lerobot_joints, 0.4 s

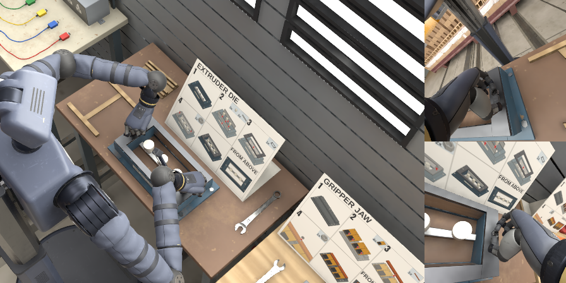R joints 11 42 -40 129 5 -92 70, 424 -203 923, 0 0 -100, 94 -35 0, 6, tips 18 32 106, 18 61 108, 7 45 63, -10 43 56, -22 42 51. L joints 57 22 -73 81 94 -103 -109, 425 96 922, 0 -1 -100, 98 22 0, 5, tips 18 -33 106, 18 -60 107, 7 -45 62, -10 -42 56, -22 -42 51. Torso joints 799. Base. Camera -144 -776 2677, 37 33 -87, 74 -67 6
{"right_j1.pos": 11.1, "right_j2.pos": 42.1, "right_j3.pos": -40.1, "right_j4.pos": 128.9, "right_j5.pos": 4.8, "right_j6.pos": -91.9, "right_j7.pos": 70.3, "right_grip.pos": 6, "right_thumb_x.pos": 17.9, "right_thumb_y.pos": 32.3, "right_thumb_z.pos": 106.2, "right_index_x.pos": 18.0, "right_index_y.pos": 60.7, "right_index_z.pos": 107.8, "right_middle_x.pos": 6.6, "right_middle_y.pos": 45.1, "right_middle_z.pos": 62.6, "right_ring_x.pos": -10.0, "right_ring_y.pos": 43.4, "right_ring_z.pos": 55.7, "right_little_x.pos": -21.9, "right_little_y.pos": 41.8, "right_little_z.pos": 51.1, "left_j1.pos": 57.1, "left_j2.pos": 22.2, "left_j3.pos": -72.7, "left_j4.pos": 81.0, "left_j5.pos": 94.0, "left_j6.pos": -102.6, "left_j7.pos": -109.4, "left_grip.pos": 5, "left_thumb_x.pos": 17.8, "left_thumb_y.pos": -32.5, "left_thumb_z.pos": 106.1, "left_index_x.pos": 18.1, "left_index_y.pos": -60.1, "left_index_z.pos": 107.4, "left_middle_x.pos": 6.6, "left_middle_y.pos": -44.5, "left_middle_z.pos": 62.5, "left_ring_x.pos": -9.8, "left_ring_y.pos": -42.0, "left_ring_z.pos": 56.4, "left_little_x.pos": -21.9, "left_little_y.pos": -41.6, "left_little_z.pos": 50.9, "t1.pos": 799.4, "forward.pos": 0.0, "left.pos": 0.0, "turn_left.pos": 0.0}

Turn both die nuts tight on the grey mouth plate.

{"right_j1.pos": 10.9, "right_j2.pos": 42.1, "right_j3.pos": -40.1, "right_j4.pos": 128.9, "right_j5.pos": 4.8, "right_j6.pos": -91.9, "right_j7.pos": 70.3, "right_grip.pos": 2, "right_thumb_x.pos": 16.9, "right_thumb_y.pos": 33.3, "right_thumb_z.pos": 105.2, "right_index_x.pos": 19.0, "right_index_y.pos": 56.6, "right_index_z.pos": 105.8, "right_middle_x.pos": 6.6, "right_middle_y.pos": 44.1, "right_middle_z.pos": 64.8, "right_ring_x.pos": -10.0, "right_ring_y.pos": 42.4, "right_ring_z.pos": 56.7, "right_little_x.pos": -21.3, "right_little_y.pos": 40.9, "right_little_z.pos": 51.9, "left_j1.pos": 57.3, "left_j2.pos": 21.9, "left_j3.pos": -72.8, "left_j4.pos": 80.8, "left_j5.pos": 94.0, "left_j6.pos": -102.9, "left_j7.pos": -109.0, "left_grip.pos": 0, "left_thumb_x.pos": 17.6, "left_thumb_y.pos": -38.0, "left_thumb_z.pos": 102.7, "left_index_x.pos": 19.2, "left_index_y.pos": -52.8, "left_index_z.pos": 103.8, "left_middle_x.pos": 6.6, "left_middle_y.pos": -44.6, "left_middle_z.pos": 62.4, "left_ring_x.pos": -10.0, "left_ring_y.pos": -41.5, "left_ring_z.pos": 56.4, "left_little_x.pos": -21.3, "left_little_y.pos": -40.8, "left_little_z.pos": 51.5, "t1.pos": 799.6, "forward.pos": -0.1, "left.pos": 0.0, "turn_left.pos": 0.0}
